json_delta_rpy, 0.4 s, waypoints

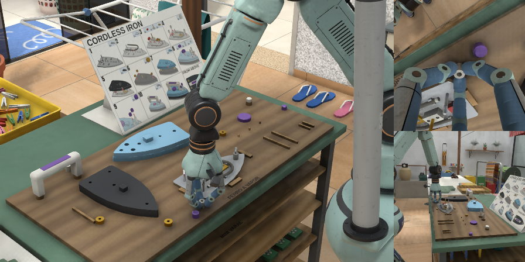R 291 264 34, 0 0 -100, 87 49 0, 9, tips 0 -12 146, 10 7 146, -12 7 146. Base. Camera -464 1162 912, 56 -66 -50, -76 -65 0

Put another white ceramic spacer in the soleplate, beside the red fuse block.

{"arm": {"position": {"x": 7.4, "y": -9.4, "z": 47.7}, "rotation": {"roll": 0.0, "pitch": -0.1, "yaw": -9.8}, "grip": 0.00, "thumb": {"thumb_x": 0.0, "thumb_y": 10.0, "thumb_z": -5.3}, "index": {"index_x": -12.0, "index_y": -8.5, "index_z": -8.1}, "middle": {"middle_x": 12.6, "middle_y": -6.8, "middle_z": -7.2}}}
